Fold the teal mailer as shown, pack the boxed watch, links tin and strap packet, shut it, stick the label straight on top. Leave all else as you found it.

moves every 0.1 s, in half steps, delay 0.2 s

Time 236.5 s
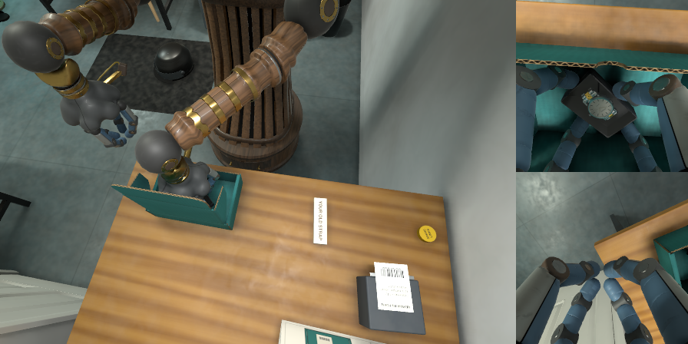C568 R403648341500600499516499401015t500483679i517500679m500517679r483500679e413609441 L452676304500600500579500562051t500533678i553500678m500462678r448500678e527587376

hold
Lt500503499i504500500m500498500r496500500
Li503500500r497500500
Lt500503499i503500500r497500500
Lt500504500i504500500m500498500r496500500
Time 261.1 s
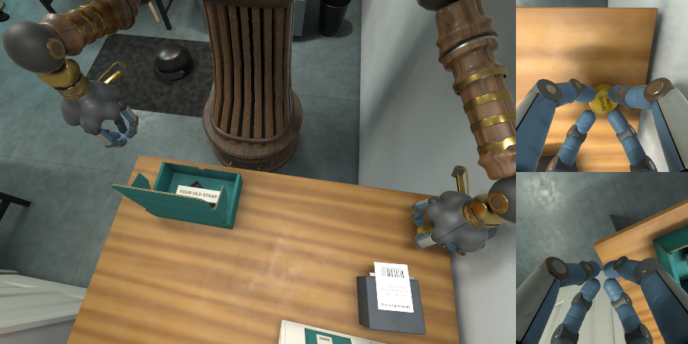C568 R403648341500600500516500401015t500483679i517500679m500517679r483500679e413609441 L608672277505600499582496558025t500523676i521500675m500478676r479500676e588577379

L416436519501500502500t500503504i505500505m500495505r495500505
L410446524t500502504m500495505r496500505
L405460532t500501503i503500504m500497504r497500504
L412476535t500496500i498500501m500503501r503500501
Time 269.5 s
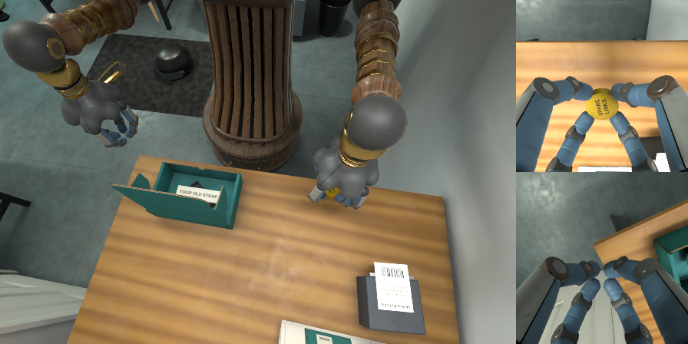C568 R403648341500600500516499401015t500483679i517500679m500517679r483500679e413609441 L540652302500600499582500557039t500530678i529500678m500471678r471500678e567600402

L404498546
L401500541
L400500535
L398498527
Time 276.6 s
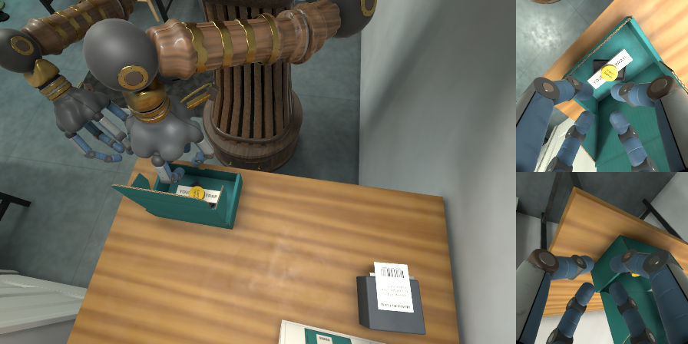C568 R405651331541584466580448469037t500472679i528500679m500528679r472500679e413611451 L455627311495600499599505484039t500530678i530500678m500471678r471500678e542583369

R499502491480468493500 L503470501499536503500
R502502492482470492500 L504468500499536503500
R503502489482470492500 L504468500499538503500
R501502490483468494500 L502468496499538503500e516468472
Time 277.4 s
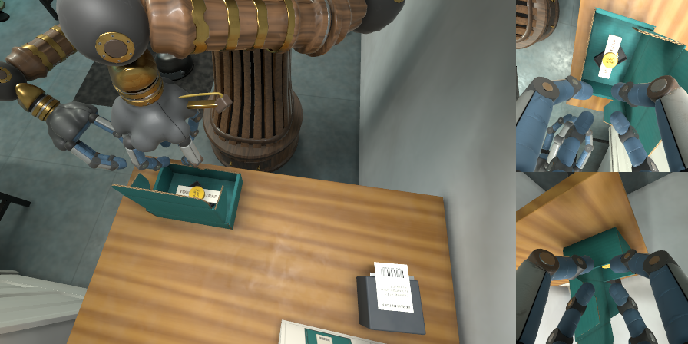C568 R406652326566569470575438524037t500472679i528500679m500528679r472500679e405609441 L456614310491600500574507433040t500530678i530500678m500470679r470500678e550571359

R501502490483468494500 L486460425499520503500
R500502488483468494500 L486466420
R501502490483472494500 L488476431498502501500
R501500495489482497500 L493486460
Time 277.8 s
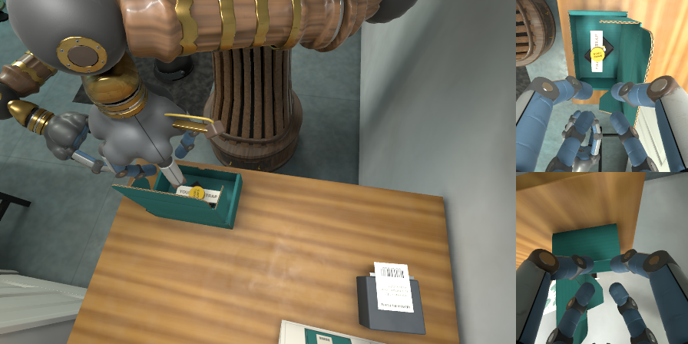C568 R407653324576561479562439549037t500472679i528500679m500528679r472500679e399605433 L454606298490599502557508418040t500530678i530500678m500470679r470500678e547560351

hold
L505496504
hold
hold
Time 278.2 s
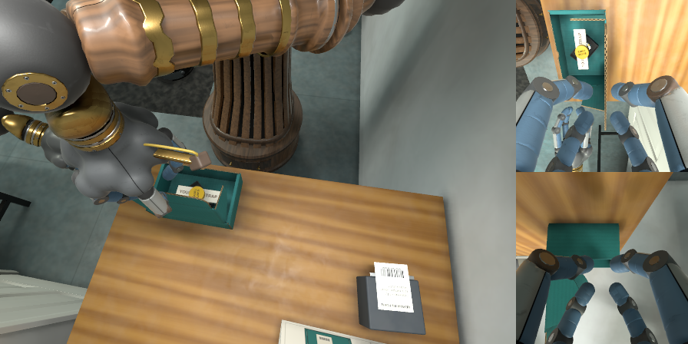C568 R407654322581557485552442562037t500472679i528500679m500528679r472500679e396602427 L452603288490599502556508417040t500530678i530500678m500470679r470500678e543554347

hold
R502500499 L500502500
R504498500
hold
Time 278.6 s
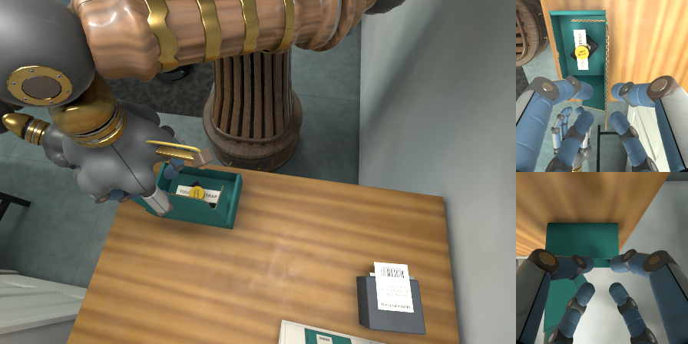C568 R407653322580557485553442562037t500472679i528500679m500528679r472500679e396602427 L452602288490599502556507417040t500530678i530500678m500470679r470500678e543554347

R504498502
hold
hold
R522510499 L500512504t500496500i496500500m500504500r504500500
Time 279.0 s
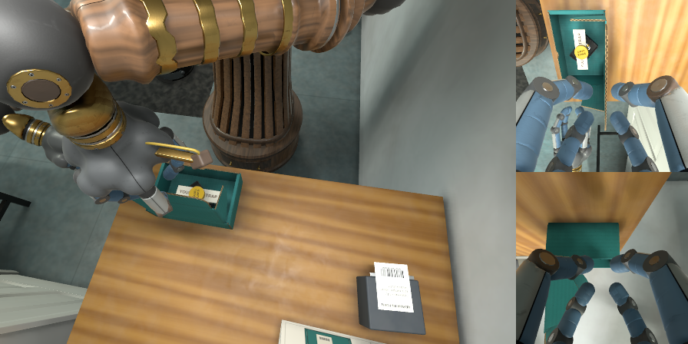C568 R408653322580557485553442562037t500472679i528500679m500528679r472500679e396602427 L452603288490599502556507417040t500530678i530500678m500470679r470500678e543554347

R545524494 L502524508
R558534492 L502532508t500496500i496500500m500505500
R555534491 L504532502t500499500i499500500m500501500r501500500
R541532495 L501532502t500495497i492500496m500509496r508500496
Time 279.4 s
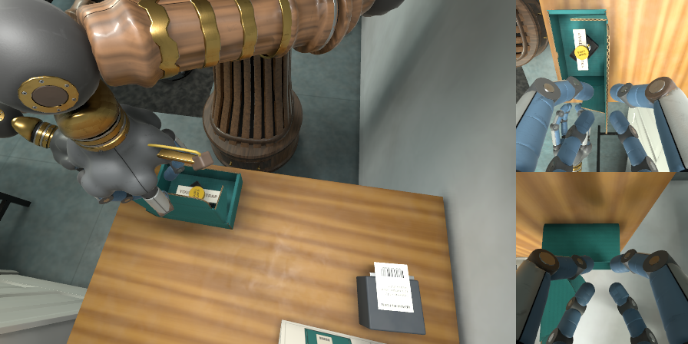C568 R414657321581557486553442562037t500472679i528500679m500528679r472500679e398603427 L452606289490599502556507418034t500527679i527500679m500473679r473500678e543556348

R522528499 L501528502t500499500i499500500m500502500r501500500
R510524501 L501526502t500496498i494500497m500507497r506500497
R504518502 L501524502t500491496i486500493m500514493r513500493
R502516503 L501516502t500483490i475500485m500525484r525500485e498496497
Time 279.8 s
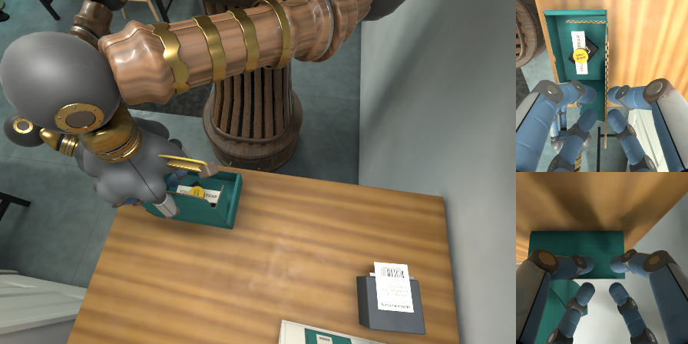C568 R421664320581557486553442562037t500472679i528500679m500528679r472500679e400603427 L452613289490599502556508417025t500523677i523500677m500479677r478500677e543558349

Rm504496499 Lt500485492m500521487e497494495
Rm505495498r504495500 Lt500493497i488500494m500512493r513499493
Rm506494498r504494499 Lt500496499i492500496m500509495r509497496
Rm507493497r505493499 Lt500499500i496500499m500505498r504497499
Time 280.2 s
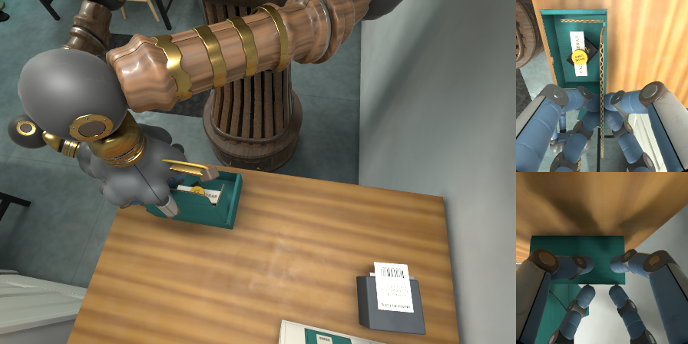C568 R420665320581556485552442562041t500472679i528500679m496532680r469504679e399603426 L452616289490599502556507417005t500514672i512500671m500489672r488502671e542559350

Rm507492497r505492499 L503498498498500501500t500501501i499500500m500502499r502497500
Rm508491497r505491499 L504500495496500500500t500503501i501501501m500501500r500497500
Rr506491499 L504500495496500500500t500503501i502501500m499500500r499497500
Rm508490496r506490499 L502500496494500501500t500503501i503501501r498498501
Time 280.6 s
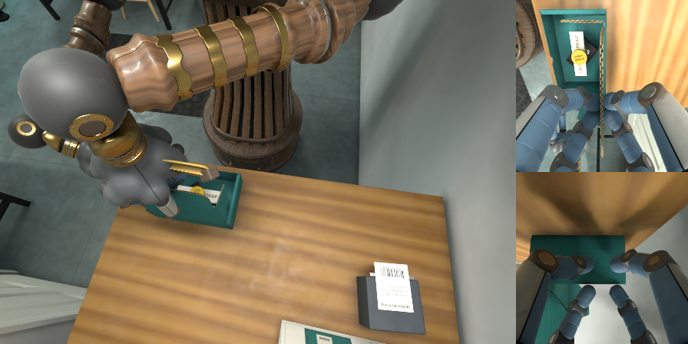C568 R421665320581556485552442563041t500472679i528500679m497532680r470504679e400603426 L452616289489599501556507417007t500515674i512500673m500488673r487501673e543559350

Rm509490496 L502500496494500501500t500502501i503501501m500498501r498500501
Rm509489496r505489499 L501500497494500501500t500501501i501500502m500499501r499500501
L500500496494500501500i501500502
Rm509488495r505489498 L501500495492500502500
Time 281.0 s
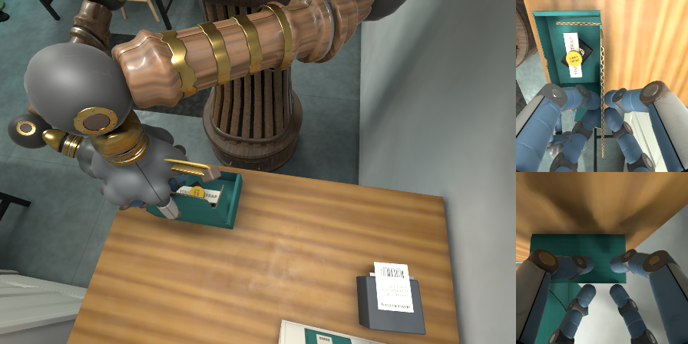C568 R421665319581556484552442563040t500472679i528500679m498531680r471503679e400603426 L452616287489599497556504417012t500518675i515500673m500486674r485500674e544559350

Rm509488495r505488498 L499504487483500503500
L497508479472500504500
Rm509487494r505488498 L497512479466500506500r500500501
Rm510487494r505487498 L496514481466500508500
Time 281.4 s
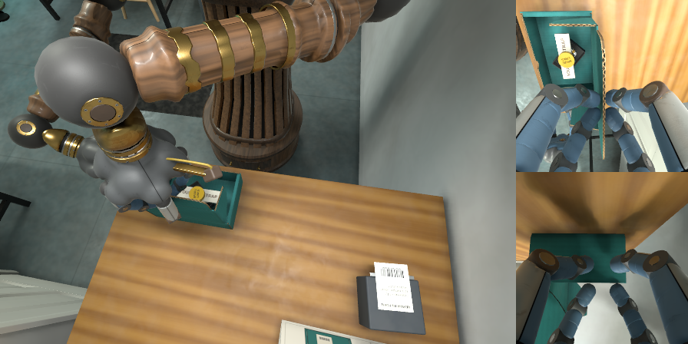C568 R421665320582556484552442563039t500472679i528500679m499531680r472502679e400603426 L452617285487599489556498417014t500518676i516500675m500485675r484500675e546561351

L496520486466500508500
Rm510487494 L498522489465500507500
Rm510487494 L499526491465500507500
Rr504487499 L498532489465500507500t500499500
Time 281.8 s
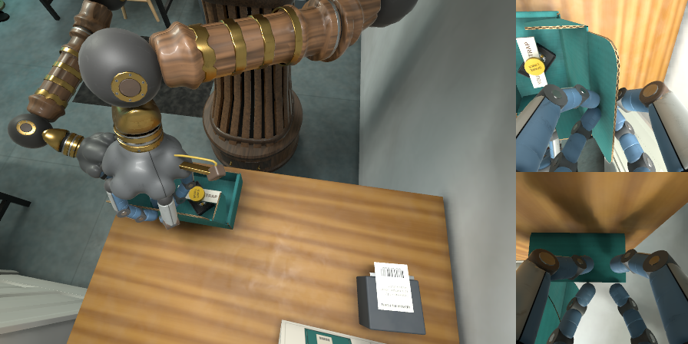C568 R421664320582556484552442563038t500472679i528500679m499530679r472501679e400603426 L451619280483592465556480420014t500519676i516499676m501485675r482502676e552568357

Rm510487494 L498538489465500507500
L499540491465500507500
Rm510487494 L499544491463500508500
Rm510486494 L498546492463500508500
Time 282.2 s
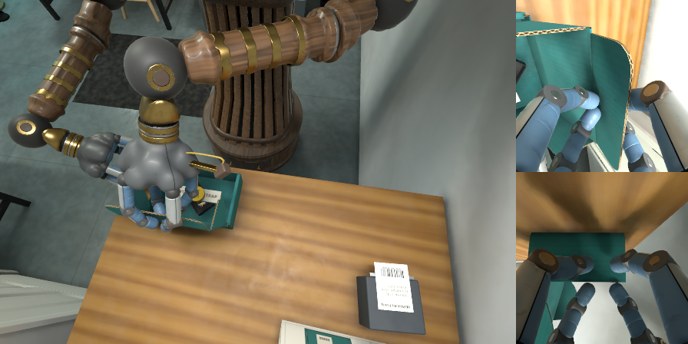C568 R421664320582556484552442563038t500472679i528500679m499529679r472501679e400603426 L450625277479579443557463427015t500520677i516497675m501485675r482502677e557577366

L499550494465500507500i504500503r503498498
L497556495465500507500i509497505m500500501
Rm511486494 L499562494465500507500i506499504r504496498
L500568496467500507500e478546561
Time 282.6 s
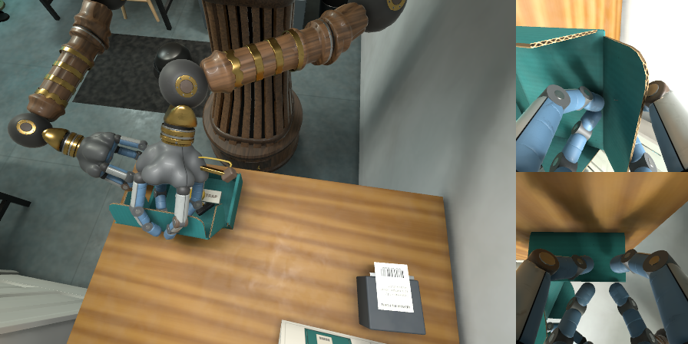C568 R421664320582556484552442563037t500472679i528500679m499529679r472500679e400602426 L450631274475560424560448439017t500522678i510501672m500486675r480504677e559587378

Rm511486493 L501570497467498507500e471542558
Rr503487499 L502570503472498507500e467534547
R504518502 L495550512482500506500e477520527
Rr503489498
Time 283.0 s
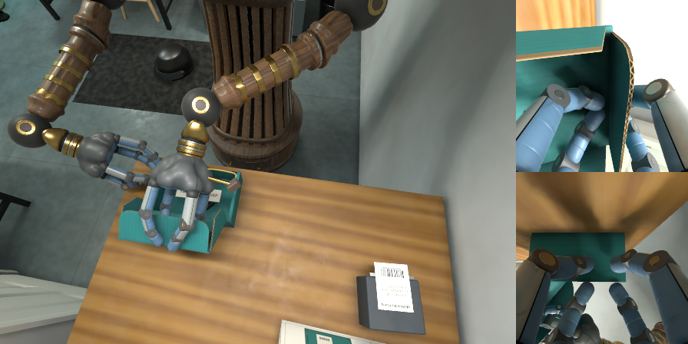C568 R421664320582555485551442563037t500472679i528500679m499528679r472499679e399602425 L450640270473537411562436454020t500530681i511503672m498490673r476508679e555596389

Lm500499500r505498498
Rm511486493r503490498 Lt500495498r505499498
L501506502
R504518502r502491499
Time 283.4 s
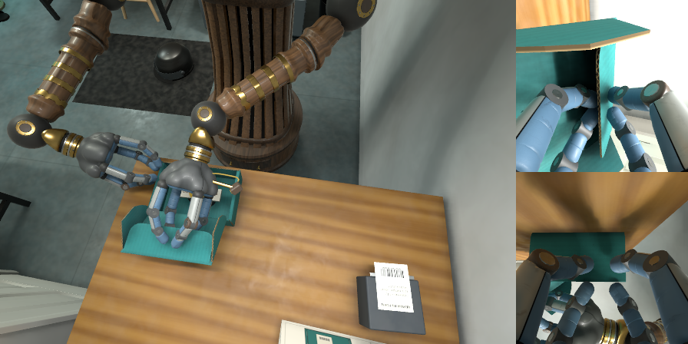C568 R421664320582555485551441563037t500472679i528500679m500528679r472498679e399603426 L449645271471529408564434460017t500523678i516500675m500486676r481502677e552599392

Lm500501500
Li499500500
Rr502492499 Lr504500498
Lt500496498
hold
Rr502493500
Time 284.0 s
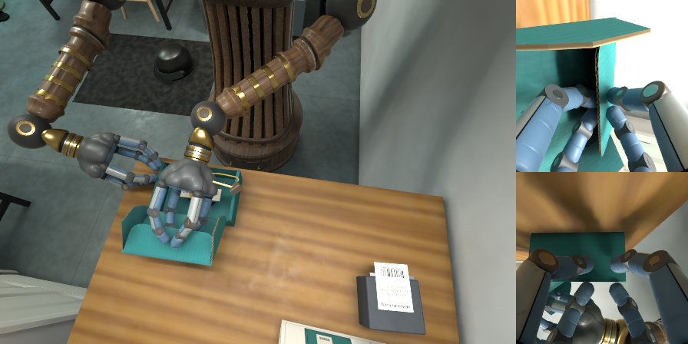C568 R421664320582556485551441563037t500472679i528500679m500528679r472498678e399602425 L449645271472529409564434460015t500521678i515500675m500486675r483503676e552599392

L504502502t500497499
L507486512508496498500t500499500r501500500
L511468523517494497500t500501500i501500500r499500500
Rm511485493r501493500 L516452535523492496500t500502500i502500500m500498500r498500500
L515444542528494496500t500503500i503500500m500497500r497500500
L512438553530496496500t500503500i503500500m500496500r497500500
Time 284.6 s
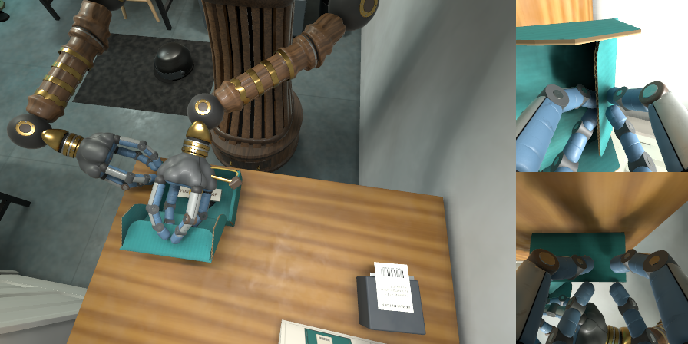C568 R421664320582555485551441563038t500472679i528500679m500529679r472499679e399602425 L450642274474534410564436457016t500521678i515500675m500486675r483504676e554598393

Rr501494500 L514434559532498495500t500506500i506500501m500493501r494499501
L512434560534500494500t500512500i514500502m500485502r487498502
L509438555534500492500t500516500i520500503m500479503r482497502
L506444538534498492500i519500503m500480503r483498502
